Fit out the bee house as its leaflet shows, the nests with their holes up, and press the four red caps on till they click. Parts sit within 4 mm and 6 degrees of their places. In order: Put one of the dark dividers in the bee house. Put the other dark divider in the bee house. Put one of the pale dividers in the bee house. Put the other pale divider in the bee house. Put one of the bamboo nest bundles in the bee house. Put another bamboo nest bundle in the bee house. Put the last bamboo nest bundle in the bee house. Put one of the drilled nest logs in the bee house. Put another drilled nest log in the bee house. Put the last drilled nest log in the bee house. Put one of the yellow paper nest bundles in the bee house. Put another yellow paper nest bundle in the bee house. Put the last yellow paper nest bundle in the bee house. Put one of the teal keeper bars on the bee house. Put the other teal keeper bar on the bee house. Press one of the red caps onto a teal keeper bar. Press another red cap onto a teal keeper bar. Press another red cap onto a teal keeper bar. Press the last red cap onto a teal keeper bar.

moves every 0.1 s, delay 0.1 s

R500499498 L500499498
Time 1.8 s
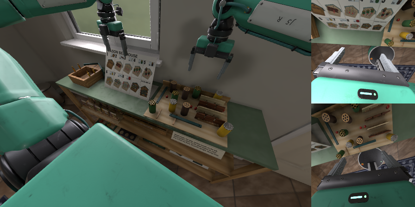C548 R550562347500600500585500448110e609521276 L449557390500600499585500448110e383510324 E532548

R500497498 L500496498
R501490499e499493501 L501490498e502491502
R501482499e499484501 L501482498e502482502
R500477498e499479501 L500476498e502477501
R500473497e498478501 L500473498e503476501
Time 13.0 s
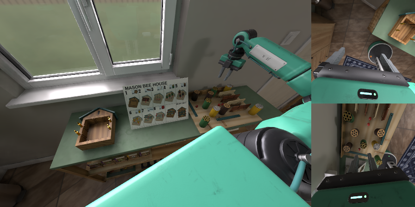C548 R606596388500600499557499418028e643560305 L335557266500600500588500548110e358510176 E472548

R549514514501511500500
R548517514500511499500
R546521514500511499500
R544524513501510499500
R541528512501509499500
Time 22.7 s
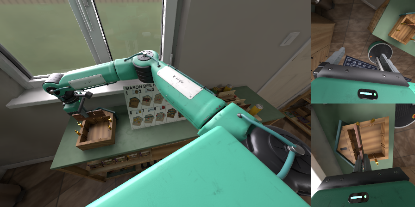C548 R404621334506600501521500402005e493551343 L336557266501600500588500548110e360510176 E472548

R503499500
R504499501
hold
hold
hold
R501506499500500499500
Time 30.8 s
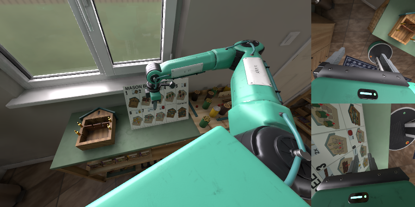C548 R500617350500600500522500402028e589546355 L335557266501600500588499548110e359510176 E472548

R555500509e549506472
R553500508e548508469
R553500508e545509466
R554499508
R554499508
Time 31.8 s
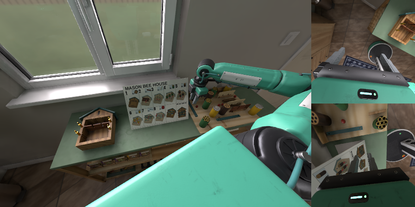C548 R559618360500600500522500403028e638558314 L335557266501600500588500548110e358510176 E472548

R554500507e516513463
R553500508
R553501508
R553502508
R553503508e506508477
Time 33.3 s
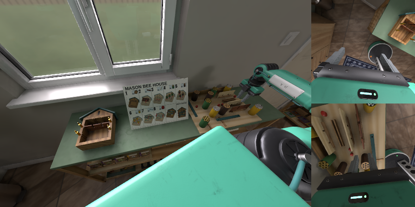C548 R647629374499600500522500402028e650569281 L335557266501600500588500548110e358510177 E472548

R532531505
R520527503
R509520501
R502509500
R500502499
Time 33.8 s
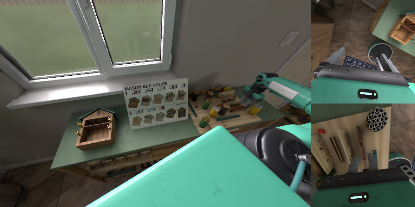C548 R659644376500600500522500403028e649568286 L335558266501600500588500548110e358510176 E472548

R499499499
hold
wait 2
R499499499
R498499499
hold
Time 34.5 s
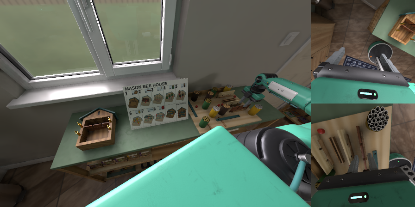C548 R659644376500600500522500402028e649568286 L335558266500600500588500548110e358510177 E472548

hold
hold
R499506499
R499515499
R500520499e499501506
R500521499e498504506
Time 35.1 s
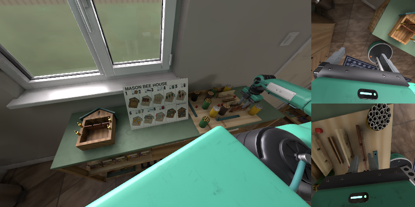C548 R659647376500600500522500402028e649568287 L335558266501600500588500548110e358510177 E472548

R500515499e498503505
R500507499e499498503
R500503498
hold
hold
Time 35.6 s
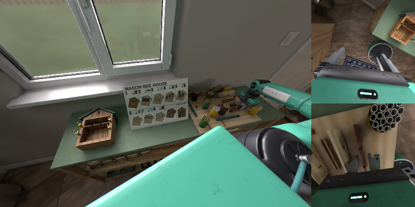C548 R659655376500600500522500402028e648568289 L335558266501600500588500548110e358510176 E472548

R500498499500500500472
hold
R500499499
hold
R500498499
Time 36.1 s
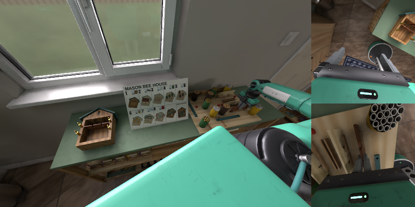C548 R659655376500600500522500402005e648568289 L335558266500600500588500548110e358510177 E472548

R500491499
R500480499
R499465498e503500490
R496453498e503500490
R487449496e502502489
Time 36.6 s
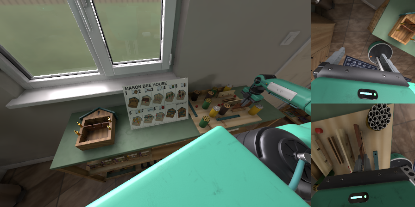C548 R658643376500600500522500402005e649567286 L335557266500600500588500548110e358510176 E472548

R477452495e502499490
R465462492e502499491
R455472489e501503493
R450480489500500500500e501500494
R448489488e500500499
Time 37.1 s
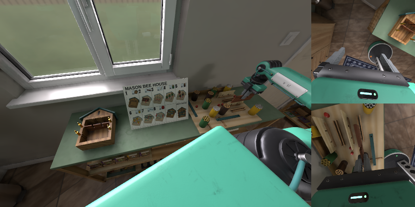C548 R641622373501600501522500402005e650569280 L335557266500600500588500548110e358510177 E472548

R446495487e500499501
R445497488500500500500e499499506
R445499487e499498508
R445499488e498498512
R444500487e497498516
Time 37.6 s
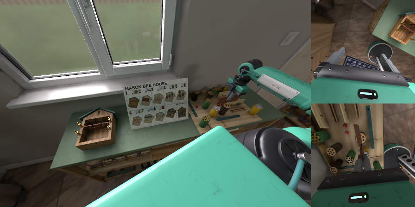C548 R612620366502600501522500402005e650568280 L335557266501600500588500548110e358510177 E472548

R445499488e495495522
R446499488500500500500e495494524
R446500487
R446500487
R446499488
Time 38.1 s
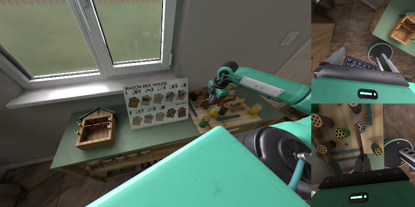C548 R582620360503600501522500402005e648565292 L335557266501600500588500548110e358510177 E472548

R446499487
R446499487500500500500
R447499488
R447499488
R447499488e465485549 Le500500500
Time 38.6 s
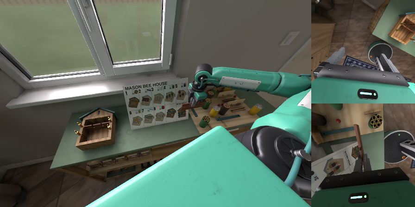C548 R552620353503600501522500402005e638558315 L335557266500600500588500548110e358510176 E472548

R447499487
R447498487500500500500
R447499487
R447499488
R447500488e443489537
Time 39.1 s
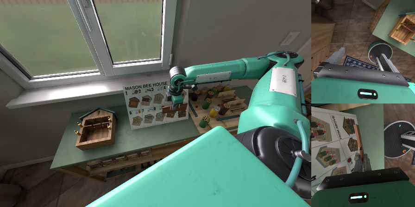C548 R523620347504600500522500402005e615551341 L335557266501600500588500548110e359510176 E472548

R447499488e441488532
R448499488500500500500
R448499488
R447498488
R448499488
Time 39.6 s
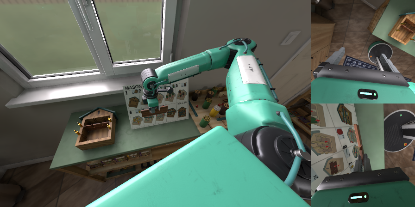C548 R493619340505600500522499402005e583545358 L335557266501600500588500548110e359510176 E472548

R448499487e440498510
R448499488501500500500e440497506
R448499488e441499502
R448500488e443502498
R448500488e445503495
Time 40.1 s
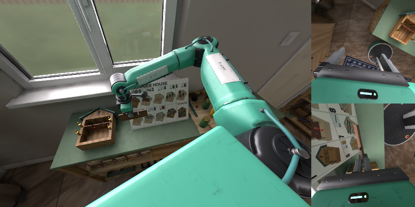C548 R463620334505600501522500402005e550545362 L335558266501600500588500548110e359510176 E472548

R449499488
R449498489500500500500
R448499489
R448500489
R448499489
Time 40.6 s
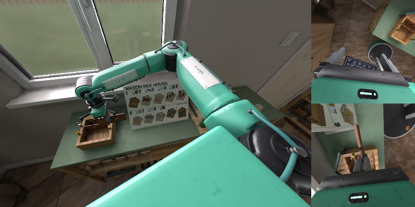C548 R434620327506600501521499402005e520547357 L335558266501600500588500548110e359510176 E472548

R449499489
R452503489
R457509490
R474519495
R492528499
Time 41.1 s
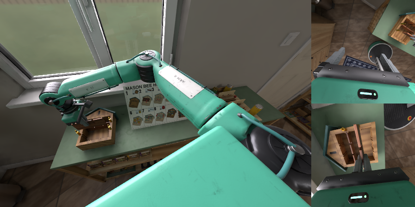C548 R407624321506600501521499402005e495552345 L336558266501600500588500548110e360510176 E472548

R502527502
R503519502500500500500
R502510501
hold
hold
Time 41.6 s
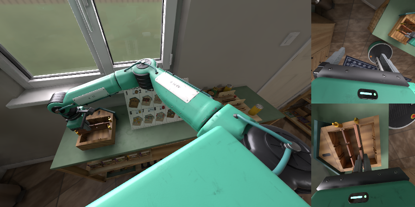C548 R406635321506600501521499402005e492559343 L336558266501600500588500548110e359510176 E472548

hold
hold
hold
R502499500
R503499500
hold
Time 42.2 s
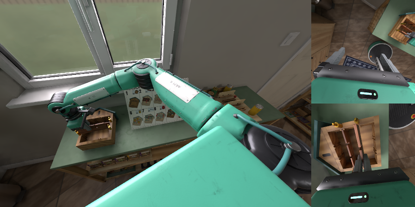C548 R407635322506600501522499402005e492559343 L336558266501600500588500548110e360510176 E472548

hold
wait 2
R502501499501500500500
R502503499
R501504500
R501504500
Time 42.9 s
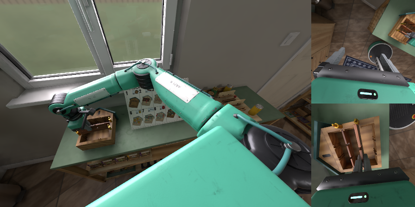C548 R407635322506600502522500402005e492559343 L336558266501600500588500548110e359510176 E472548

R501504499
R500503499
R500502499500500502500
R501502499499500504500
R503503500499500504500
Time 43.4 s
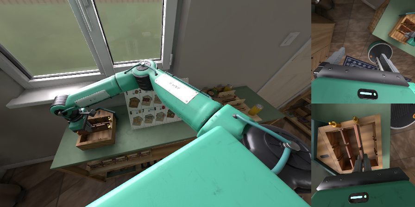C548 R407638322505600502521500402005e492561343 L336558266501600500588500548110e360510176 E472548

R503504500
R502505499500500501500
R501505500500500501500
R502505500
R502505500500500501500
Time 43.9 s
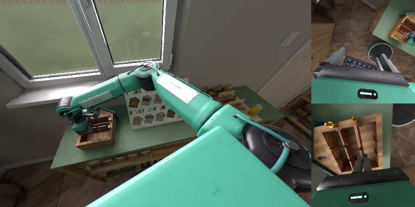C548 R407641322501600501522500402005e494562344 L336558266501600500588500548110e359510176 E472548

R502504500
R501504500
R501505500
R502505499
R502504499
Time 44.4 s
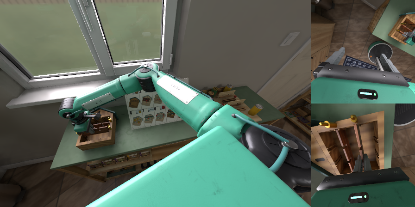C548 R407644322500600501522500402005e494564344 L336558266501600500588500548110e359510176 E472548

R501504500
R501505500
R501505499
R501504499
R502504499
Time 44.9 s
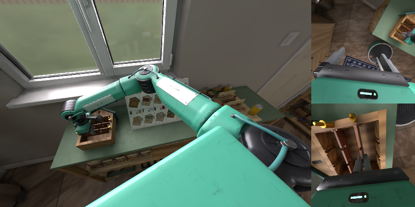C548 R407647322500600501521500402005e494566344 L336558266501600500588500548110e359510176 E472548

R502504500
R501504500
R501505500
R501505499
R502504499
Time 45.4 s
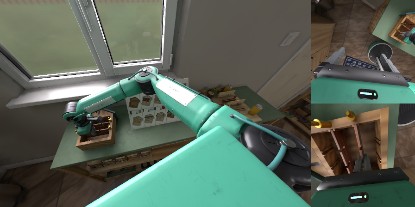C548 R407650322500600501521500402005e494568343 L336558266501600500588500548110e359510176 E472548

R502504500
R501505500
hold
hold
hold
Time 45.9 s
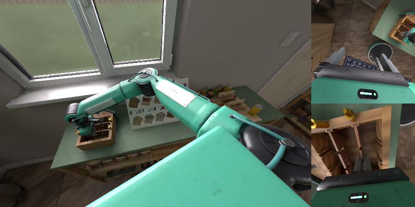C548 R407653322500600501522501402005e493569343 L336558266501600500588500548110e359510176 E472548

R501499500
hold
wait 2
R501499500500500500515
hold
R501499499
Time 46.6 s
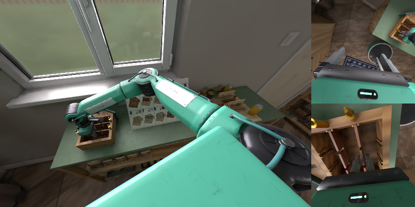C548 R407653322500600500522500402020e494569343 L336558266501600500588500548110e359510176 E472548

hold
R502497499
R503491500
R504481501
R506466502
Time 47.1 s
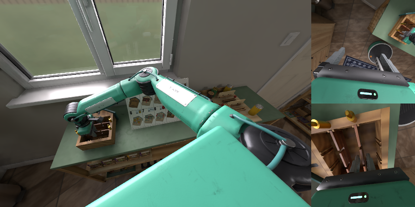C548 R407650322500600500522500402020e494568343 L336558266501600500588500548110e360510176 E472548

R510453503
R516448505
R521450507
R528454510
R533458512500500500508
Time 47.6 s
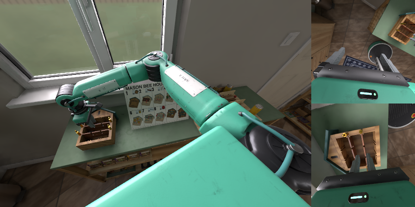C548 R415625325500600501522501402020e502554350 L336558266501600500588500548110e359510176 E472548

R538462514
R542466515
R545472516
R547477517
R550480519
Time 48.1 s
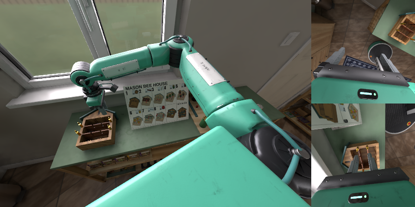C548 R437607333500600501522501402028e524543358 L336558266501600500588499548110e359510176 E472548

R551483519e549490507
R551486519
R550488519
R551490519
R552492519
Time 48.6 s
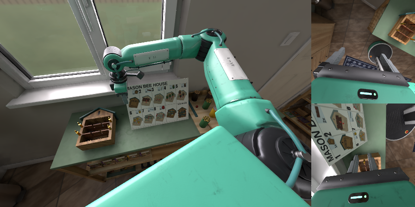C548 R464598344500600501522501402028e553539361 L335558266501600500588499548110e359510176 E472548

R553494520
R553496520e552502490
R552497519
R551497519
R552498519
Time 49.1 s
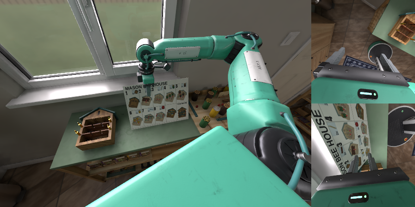C548 R492596355500600501522501402028e583540357 L335557266501600500588500548110e359510176 E472548

R553499520
R552499520e543507478
R552499519e541507476
R552499519e538509475
R552500519
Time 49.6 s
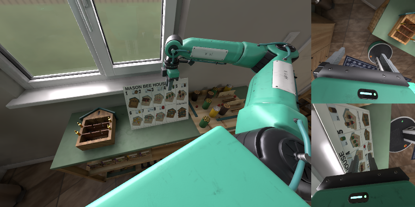C548 R521596366500600500522501402028e609545345 L335558266501600500588500548110e359510176 E472548

R551500519
R551500519
R551499519
R552499519
R552500519
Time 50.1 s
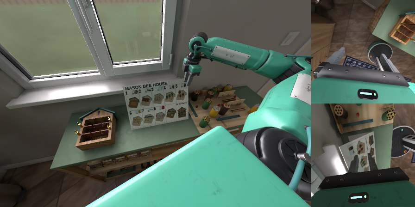C548 R549596377500600500522500402028e627552330 L335557266501600500588500548110e358510176 E472548

R551500518
R551500519
R551501519500500499500
R550502518
R551503518
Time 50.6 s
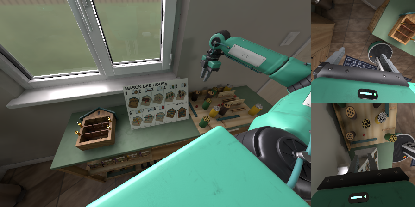C548 R577596388500600500522500402028e636556318 L335557266501600500588500548110e358510176 E472548

R551504519
R551505519
R550507518
R549509518
R549511518
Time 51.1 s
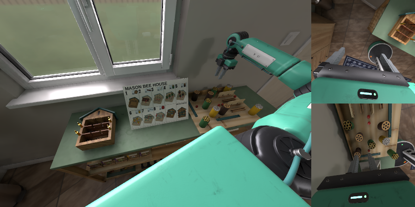C548 R605600399500600500522500402028e639558313 L335557266501600500588500548110e358510176 E472548

R548513519
R547516518
R546520518
R544524517
R541528516
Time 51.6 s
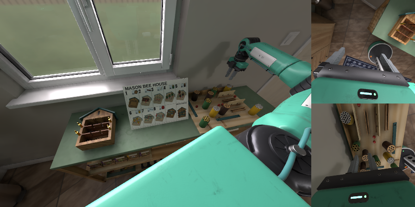C548 R632610409499600500522500402028e637557315 L335557266501600500588500548110e358510176 E472548

R536534514e487498519 Le500499502
R530539512
R523542509501499499500
R515544505
R508534504
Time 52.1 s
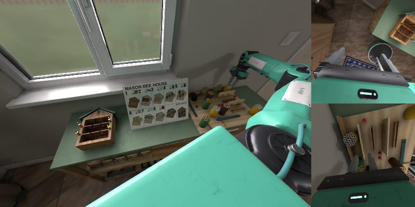C548 R649631415500600499523499403028e630558325 L335557266500600500588500548110e358510176 E472548

R503521502
R500509500
hold
hold
hold
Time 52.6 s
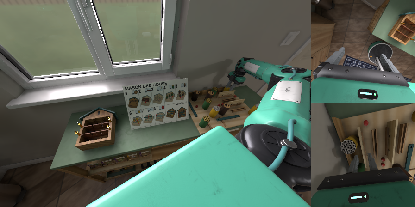C548 R651640417500600500523500403028e627561330 L335557266500600500588500548110e358510176 E472548

hold
hold
R499498498
R498498498
R498498498
hold
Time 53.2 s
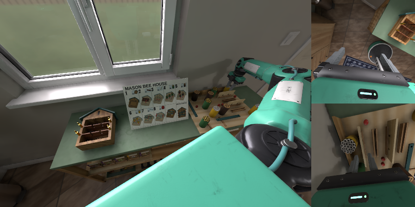C548 R650640416500600500523500403028e627561329 L335557266500600500588500548110e358510176 E472548

hold
R500505499
R500513499
R500519499500501500500
R500522499
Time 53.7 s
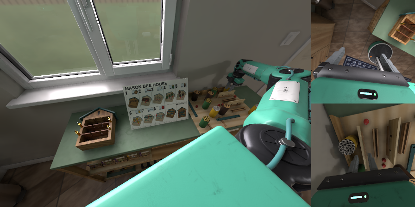C548 R650644416500600500522500403028e626562330 L335557266501600500588500548110e358510176 E472548

R500521498
R499518498
R499511499
R500505499
hold
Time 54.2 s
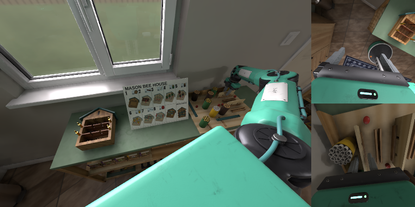C548 R650654416500600500522500402028e623566333 L335557266500600500588500548110e358510176 E472548

hold
R500498499500500500472
hold
hold
hold
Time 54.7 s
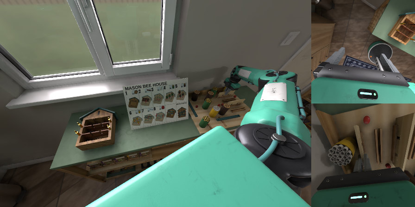C548 R650654416500600500522500402005e623567333 L335557266500600500588500548110e358510176 E472548

R500497499
R500490498
R500480498
R499465499
R498452498
R497446497
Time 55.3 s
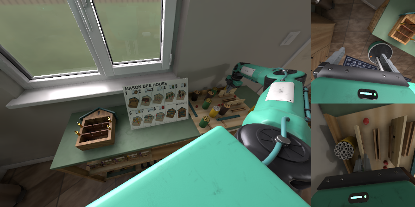C548 R650646416500600500522500402005e626563330 L335557266500600500588500548110e358510176 E472548

R494445496500499500500
R490446495500498500500
R485447494500497500500
R479449491500496501500
R473452489500495501500
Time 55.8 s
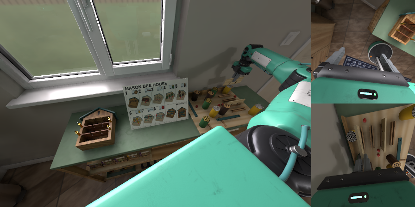C548 R646616415500600501524501403005e633557322 L335557266500600500588500548110e358510176 E472548

R468456487499494500500
R462461485499493500500
R458467484500493500500
R455472483500492501500
R452477482499491501500
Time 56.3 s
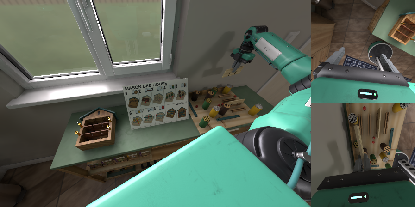C548 R628594408501600501535501406005e637556316 L335557266500600500588500548110e358510176 E472548

R450481481500491500500
R448485480500491500500
R448489480499491501500
R447493480499490501500
R446496480500490501500
